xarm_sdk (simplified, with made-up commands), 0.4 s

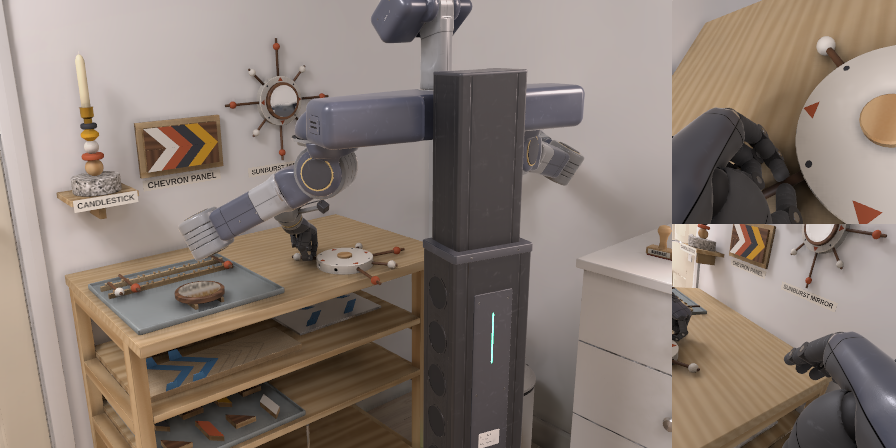R 545 -375 183, -7 59 -80, 64 64 42, 96, tips 15 -12 123, 21 106 124, 4 106 125, -13 107 122, -28 104 102. L 511 104 3, -6 -7 -100, -79 61 1, 0, tips 18 -37 106, 19 -54 108, 7 -45 63, -10 -43 56, -22 -42 51. Base. Camera -1068 642 580, 90 -35 -27, -37 -93 -3
right.set_servo_cartesian([544.9, -374.8, 182.9, 152.4, -25.0, 147.7])
right.set_gripper_position(850)
right.move_thumb(14.9, -12.0, 123.1)
right.move_index(21.1, 105.7, 124.2)
right.move_middle(4.0, 106.3, 125.3)
right.move_ring(-12.5, 106.7, 121.6)
right.move_little(-28.1, 104.4, 102.2)
left.set_servo_cartesian([510.7, 104.3, 3.2, 179.7, -5.6, -127.8])
left.set_gripper_position(0)
left.move_thumb(18.0, -36.6, 106.4)
left.move_index(19.2, -54.2, 107.7)
left.move_middle(6.8, -44.7, 63.4)
left.move_ring(-10.3, -43.3, 56.1)
left.move_little(-21.6, -42.1, 51.3)
base.move(0.0, 0.0, 0.0)

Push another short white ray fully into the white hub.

right.set_servo_cartesian([545.0, -374.8, 182.8, 152.5, -25.0, 147.7])
left.set_servo_cartesian([505.0, 97.3, 2.4, 179.4, -6.3, -128.5])
left.move_thumb(18.7, -40.0, 105.0)
left.move_index(19.8, -49.8, 105.1)
left.move_middle(6.8, -44.7, 63.5)
left.move_ring(-10.8, -42.8, 55.4)
left.move_little(-21.1, -42.0, 51.6)
